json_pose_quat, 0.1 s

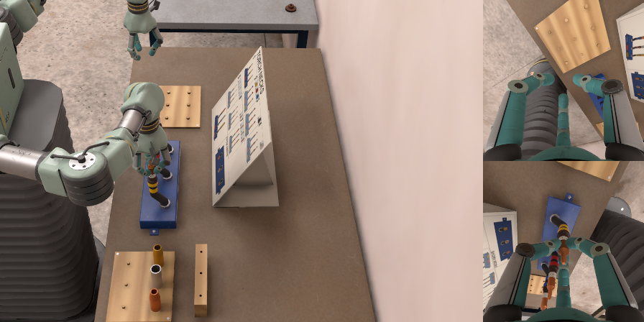R 466 -108 191, 0 0 -100, -97 25 0, 11, tips 0 -13 146, 12 5 146, -12 7 146. L 413 329 245, 0 0 -100, 100 0 0, 35, tips 0 26 146, 22 -13 146, -22 -13 146. Base. Camera 627 -1220 1375, 5 69 -72, 100 -3 3
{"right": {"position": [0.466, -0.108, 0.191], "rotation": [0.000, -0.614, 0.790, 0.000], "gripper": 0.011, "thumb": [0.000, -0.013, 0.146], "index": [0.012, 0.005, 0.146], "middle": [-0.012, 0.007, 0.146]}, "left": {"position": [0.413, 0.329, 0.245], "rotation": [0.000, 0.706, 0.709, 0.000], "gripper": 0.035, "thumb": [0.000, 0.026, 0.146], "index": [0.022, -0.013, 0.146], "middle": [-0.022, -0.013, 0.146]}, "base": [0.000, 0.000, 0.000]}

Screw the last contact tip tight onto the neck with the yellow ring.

{"right": {"position": [0.465, -0.108, 0.192], "rotation": [0.000, -0.360, 0.933, 0.000], "gripper": 0.000, "thumb": [0.000, 0.001, 0.139], "index": [-0.006, -0.002, 0.135], "middle": [0.004, -0.002, 0.136]}, "left": {"thumb": [0.000, 0.025, 0.146], "index": [0.022, -0.012, 0.146], "middle": [-0.023, -0.012, 0.146]}}
